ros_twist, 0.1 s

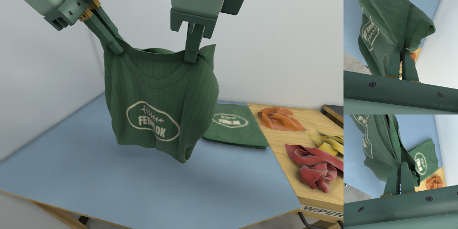R 461 32 1223, 55 12 -83, 84 -13 53, 4. L 482 189 1229, 49 -29 -82, 83 -12 54, 6. Base. Head 12 35. Camera 209 18 1264, 80 16 -58, 20 -98 0

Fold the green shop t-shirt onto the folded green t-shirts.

right_twist: {linear: {x: 0.000, y: 0.000, z: 0.000}, angular: {x: 0.00, y: 0.00, z: 0.00}}
right_gripper: {position: 0.000}
left_twist: {linear: {x: 0.000, y: 0.000, z: 0.000}, angular: {x: 0.00, y: 0.00, z: 0.00}}
left_gripper: {position: 0.004}
cmd_vel: {linear: {x: 0.000, y: 0.000}, angular: {z: 0.00}}
head: {pan: 0.00, tilt: 0.00}
